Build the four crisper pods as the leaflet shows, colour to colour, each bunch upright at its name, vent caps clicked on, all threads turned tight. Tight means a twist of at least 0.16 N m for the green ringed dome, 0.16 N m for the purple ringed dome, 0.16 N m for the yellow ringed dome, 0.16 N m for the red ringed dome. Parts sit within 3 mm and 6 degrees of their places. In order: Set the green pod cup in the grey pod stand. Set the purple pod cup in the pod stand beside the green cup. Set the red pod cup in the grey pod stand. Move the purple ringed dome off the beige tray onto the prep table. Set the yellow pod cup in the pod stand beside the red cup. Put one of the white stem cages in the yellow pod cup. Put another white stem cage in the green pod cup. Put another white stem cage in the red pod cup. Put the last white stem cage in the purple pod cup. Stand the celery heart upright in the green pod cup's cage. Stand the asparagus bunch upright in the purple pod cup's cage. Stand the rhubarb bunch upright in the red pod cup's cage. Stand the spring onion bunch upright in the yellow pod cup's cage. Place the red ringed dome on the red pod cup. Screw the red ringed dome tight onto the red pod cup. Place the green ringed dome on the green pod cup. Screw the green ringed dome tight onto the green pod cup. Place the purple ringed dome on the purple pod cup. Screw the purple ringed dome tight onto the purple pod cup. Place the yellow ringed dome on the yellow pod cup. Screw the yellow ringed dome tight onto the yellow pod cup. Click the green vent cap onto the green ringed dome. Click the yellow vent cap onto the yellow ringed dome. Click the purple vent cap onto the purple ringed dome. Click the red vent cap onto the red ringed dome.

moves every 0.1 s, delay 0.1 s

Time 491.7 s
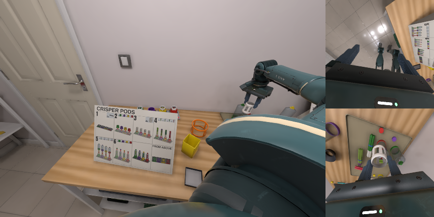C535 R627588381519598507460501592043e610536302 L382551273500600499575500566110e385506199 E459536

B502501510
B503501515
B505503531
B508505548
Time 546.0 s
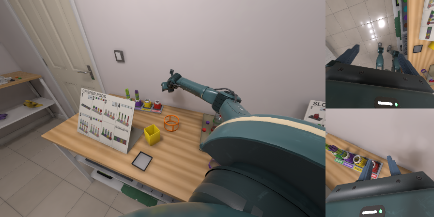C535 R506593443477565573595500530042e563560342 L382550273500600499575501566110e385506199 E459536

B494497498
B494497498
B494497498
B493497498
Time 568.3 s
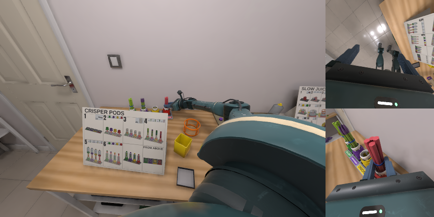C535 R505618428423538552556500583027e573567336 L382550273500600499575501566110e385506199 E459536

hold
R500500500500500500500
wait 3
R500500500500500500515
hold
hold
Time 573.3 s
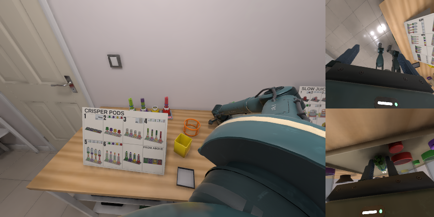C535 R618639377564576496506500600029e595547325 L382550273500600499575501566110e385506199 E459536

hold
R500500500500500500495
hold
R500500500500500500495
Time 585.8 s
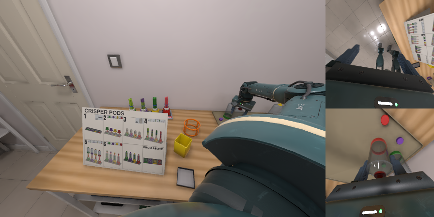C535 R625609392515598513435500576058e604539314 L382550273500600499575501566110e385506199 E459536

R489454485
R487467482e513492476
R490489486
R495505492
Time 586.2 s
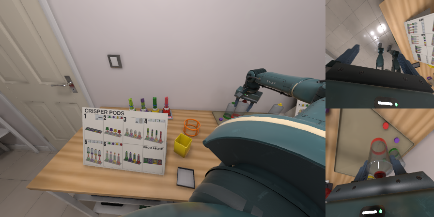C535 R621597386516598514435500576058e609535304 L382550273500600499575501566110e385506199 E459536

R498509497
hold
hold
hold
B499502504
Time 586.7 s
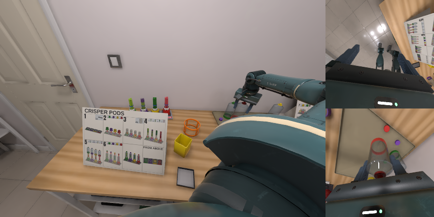C535 R620600385515598513435500576058e609535304 L382550273500600499575501566110e385506199 E459536

B496506514
B494509522
B495509520
B498504512
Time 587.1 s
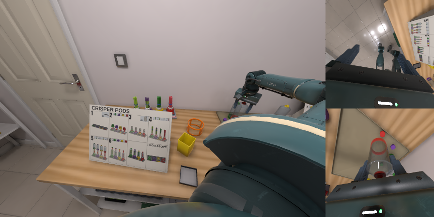C535 R620599386515598513435500576058e609535304 L382550273500600499575501566110e385506200 E459536

B501501514
B504500528
B506501545
B507501558
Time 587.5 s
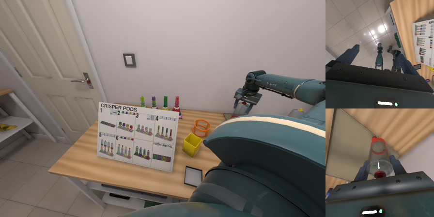C535 R620600385515598513435500576058e609535304 L382550273500600499575501566110e384506199 E459536

B508502565
B508502567
B507502563
B506502554
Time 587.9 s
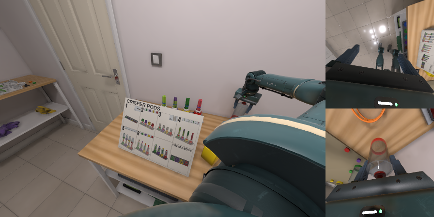C535 R620600385515598513435500576058e609535304 L382550273500600499575501566110e385506199 E459536

B505501541
B503500524
hold
hold
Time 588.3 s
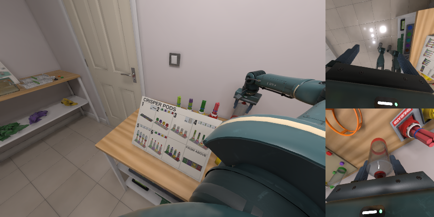C535 R620600385516598513435500576058e609535304 L382550273500600499575501566110e385506199 E459536

hold
hold
hold
R499490500
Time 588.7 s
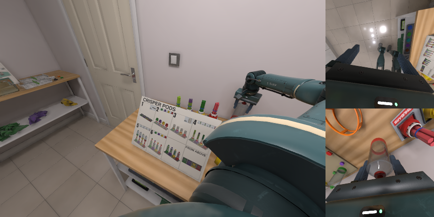C535 R620599385515598513435500576058e609535304 L382550273500600499575501566110e385506199 E459536

R498477502500499500500
R492462508500496500500
R484452515500493500500
R473454523500489500500
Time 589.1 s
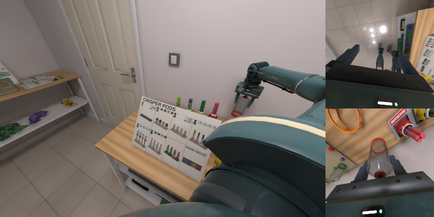C535 R615582390514598514429500570058e608534306 L382550273500600499575501566110e385506199 E459536

R465462531500486500500
R458472537500483500500
R457483537500483499500
R465500529500486499500
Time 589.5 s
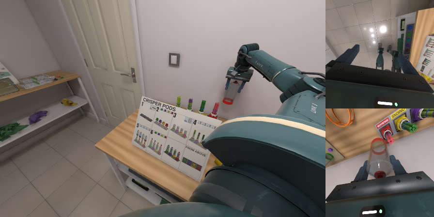C535 R600572403511598517416500554058e598539321 L382550273500600499575501566110e385506199 E459536

R477514520500491500500
R489515510501495500500
R496509503
R500503500
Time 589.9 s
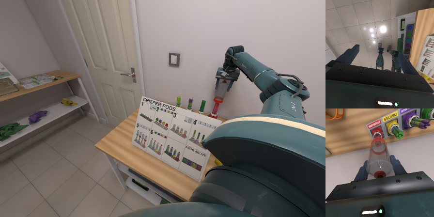C535 R594577408509598518411500546058e594541325 L382550273500600499575501566110e385506199 E459536

hold
hold
R500500500
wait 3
R502507499
R503515497
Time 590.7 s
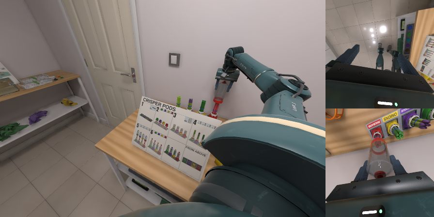C535 R594578408509598518411500546058e594541325 L382550273500600499575501566110e385506199 E459536

R503524498
R501529499
R500532500
R499532500
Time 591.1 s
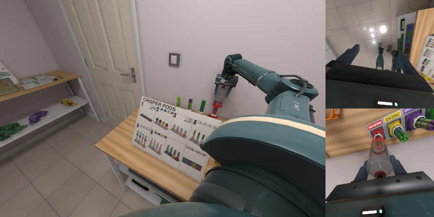C535 R595590408510598518411500546058e596541323 L382550273500600499575501566110e385506199 E459536

R500528499
R500522499
R500514500
R500507500
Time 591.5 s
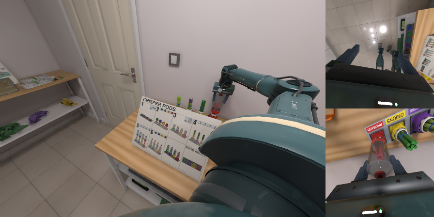C535 R595600407510598518411500546058e596541323 L382550273500600499575501566110e385506199 E459536

hold
hold
hold
hold
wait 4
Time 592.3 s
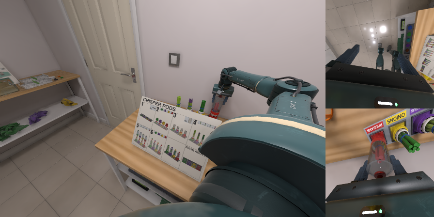C535 R595601407510598518411500546058e596541323 L382550273500600499575501566110e385506199 E459536

hold
R500505501
R501511502
R500514501
R500513500
R500510499
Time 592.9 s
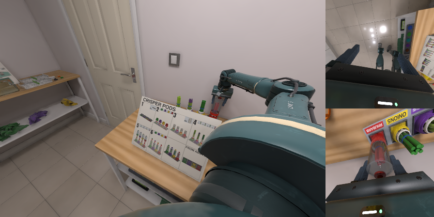C535 R595605408510598518411500546058e596542324 L382550273500600499575501566110e385506199 E459536

R500507500
R500504500
hold
hold
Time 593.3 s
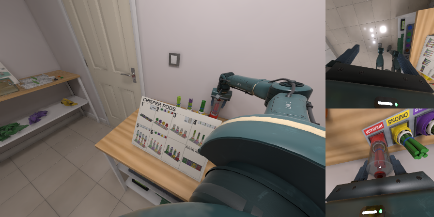C535 R595608408509598518411500546058e595543324 L382550273500600499575501566110e385506199 E459536

R500500500500500500510
hold
hold
R500500500
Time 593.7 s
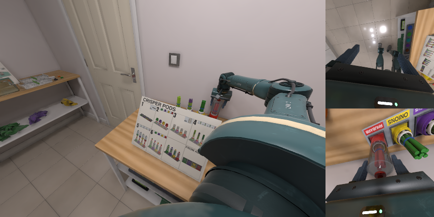C535 R595608408509598518411500546068e595543324 L382550273500600499575501566110e385506199 E459536

hold
R500500500496499502500
R500501499491498504500
R499501499488498506500
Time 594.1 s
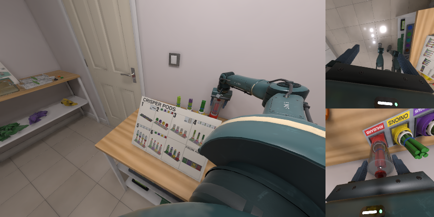C535 R595608408506599512410500545068e593545327 L382550273500600499575501566110e385506199 E459536

R499501498488498506500
R499501498492499504500
R499501499496499501500
R500500499
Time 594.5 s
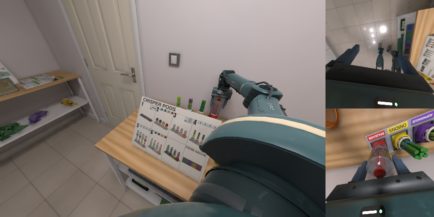C535 R595609407500600500410500543068e585549333 L382550273500600499575501566110e385506199 E459536

R500500500500500500486
hold
hold
hold
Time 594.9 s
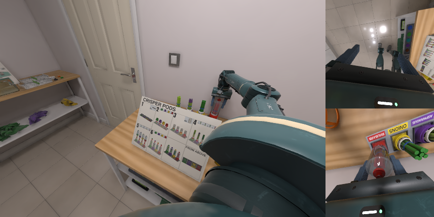C535 R594609407499600500409500543058e585549333 L382550273500600499575501566110e385506199 E459536

hold
R501500500500500500496
hold
R500500500
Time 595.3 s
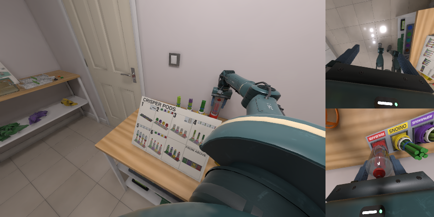C535 R595609407499600500409499542058e585549333 L382550273500600499575501566110e385506199 E459536

hold
hold
R501500500500521499500
R501500500500541499500
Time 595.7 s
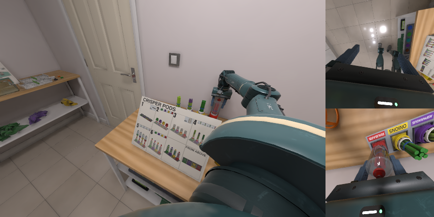C535 R594609407499600500415500553058e585549333 L382550273500600499575501566110e385506199 E459536

R500500500500549499500
R500500500501549499500e503496498
R500501500501549500500
R500501500501549500500
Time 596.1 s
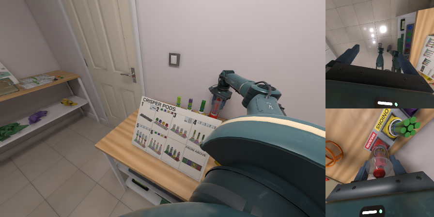C535 R595609407500600500472500596058e585548333 L382550273500600499575501566110e385506199 E459536

R500501500500550500500
R500501501501550500500
R500501501501549500500
R500501502501549500500
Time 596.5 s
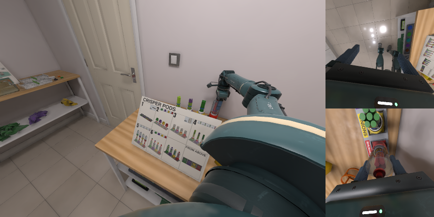C535 R595609407500600499544501590058e585549333 L382550273500600499575501566110e385506199 E459536

R500501502501549499500
R500501502501546499510
R500501501501529500500
R500501501501511500500
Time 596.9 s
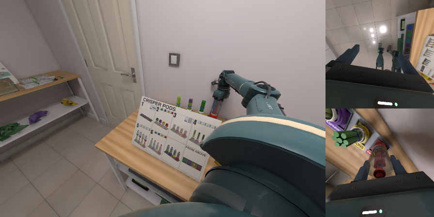C535 R594609407499600499587501549068e585549333 L382550273500600499575501566110e385506199 E459536

hold
R500500500500496500500
R500500500500477500500
R500500500500456500500
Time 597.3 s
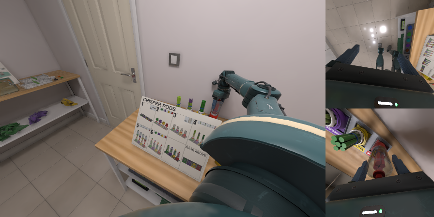C535 R594609407500600500581500559068e585549333 L382550273500600499575501566110e385506199 E459536

R500500500500446500500
R500500500500444500500
R500500500499444500500
R500500500499444500500
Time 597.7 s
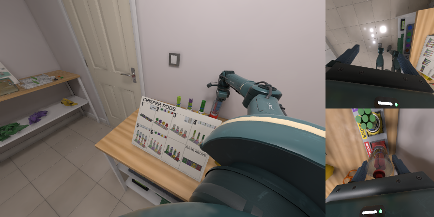C535 R595609407500600500513500599068e585549333 L382550273500600499575501566110e385506199 E459536

R500500500500444500500
R500500500500444500495
R500500500499444500500
R500500500499448500500
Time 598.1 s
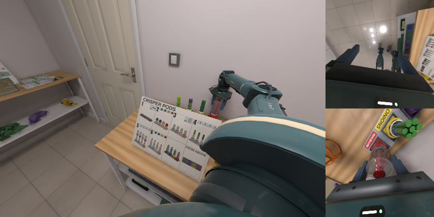C535 R594609407500600500435500576063e585549333 L382550273500600499575501566110e385506199 E459536

R500500500500467501500
R500500500500488500500
hold
R500500500500500500492
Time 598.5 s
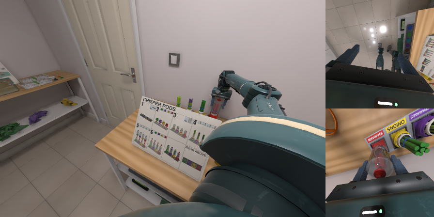C535 R594609407500600500415500553063e585549333 L382550273500600499575501566110e385506199 E459536

hold
hold
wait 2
R500500500500500500495
R500501500500504500500
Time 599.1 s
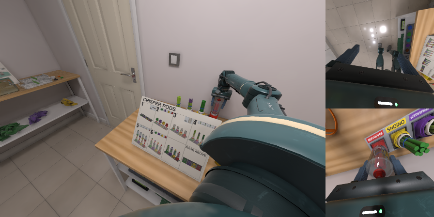C535 R595609407500600500415500553059e585549332 L382550273500600499575501566110e385506199 E459536

R500501500500524500500
R500501500500544500500
R500501500500553500500
R500501500500556500500
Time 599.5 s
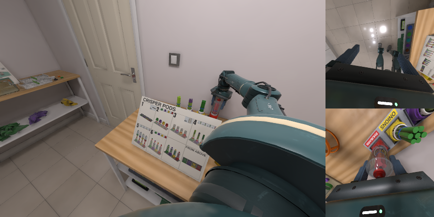C535 R595609407500600500455500589059e585549333 L382550273500600499575501566110e385506199 E459536

R500501500501556500500
R500501501501556500500
R500501501501556500500
R500501501501556499500
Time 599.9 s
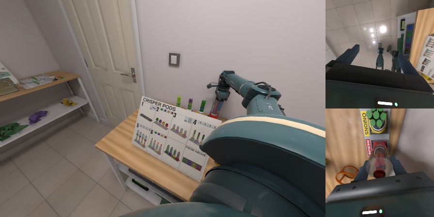C535 R595609407499600499536501593059e585549333 L382550273500600499575501566110e385506199 E459536

R500501501501556499500
R500501502501552499510
R500501502501533499509
R500501501501512500500
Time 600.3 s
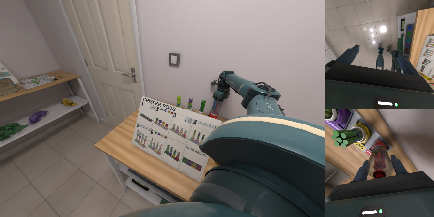C535 R594609407500600500587500549068e585550333 L382550273500600499575501566110e385506199 E459536

R501500500500502500500
R501500500500496500500
R500500500500477500500
R500500500500456500500e501497501
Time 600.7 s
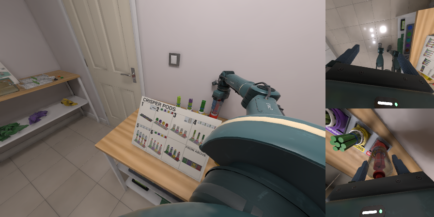C535 R595609407500600500575500566068e585550333 L382550273500600499575501566110e385506199 E459536

R500500500500446500500
R500500500500444500500
R500500500499444500500
R500500500499444500500
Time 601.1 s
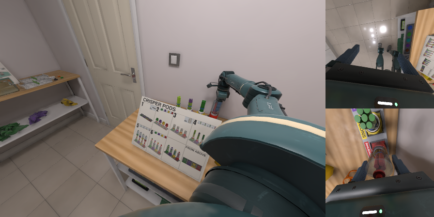C535 R595610407500600500513500599068e585549333 L382550273500600499575501566110e385506199 E459536

R500500500499444500500
R500500500500444500496
R499500500500444501500
R500500500499448501500
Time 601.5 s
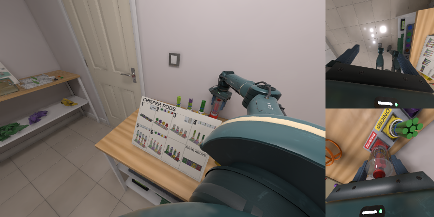C535 R594610407500600500435500576064e585549332 L382550273500600499575501566110e385506199 E459536

R500500500499467500500
R500500500500488500500
hold
R500500500500500500491
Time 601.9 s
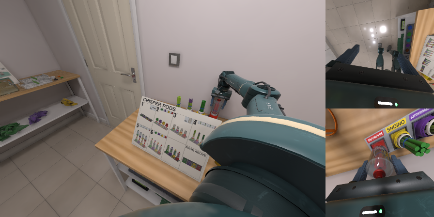C535 R595609407500600500416500554064e585549333 L382550273500600499575501566110e385506199 E459536

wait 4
R500500500500500500495
hold
hold
R500501500500523500500
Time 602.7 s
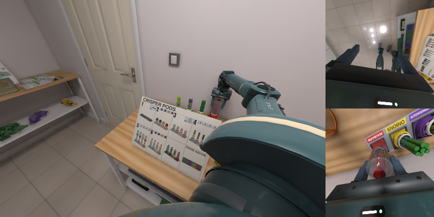C535 R594609407500600500418500557059e585549333 L382550273500600499575501566110e385506199 E459536

R500501500500546500500
R500501500500555500500
R500501500501556500500
R500501500501556499500
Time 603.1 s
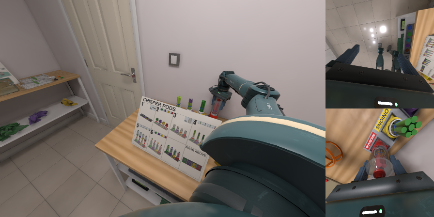C535 R595610407500600500474500597059e585549333 L382550273500600499575501566110e385506199 E459536

R500501501500556499500
R500501501500556500500
R500501501501556500500
R501501501501556499500
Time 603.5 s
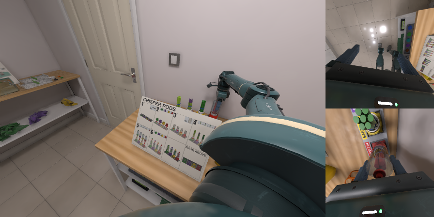C535 R594610407499600499555501584059e585550333 L382550273500600499575501566110e385506199 E459536

R500501501501552499510
R500501501501533499509
hold
hold
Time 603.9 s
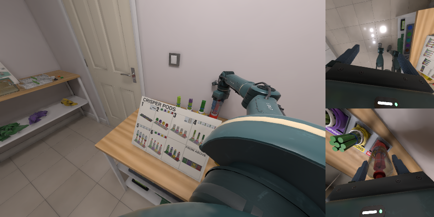C535 R594610407500600500588500547068e585550333 L382550273500600499575501566110e385506199 E459536

R500500500500496500500
R500500500500477500500
R500500500500456500500
R500500500500446500500
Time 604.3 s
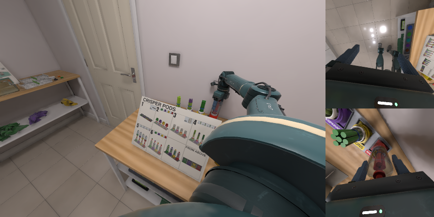C535 R594610407500600500567500574068e585549332 L382550273500600499575501566110e385506199 E459536

R500500500499444500500
R500500500499444500500
R500500501499444501500
R500500500500444500500
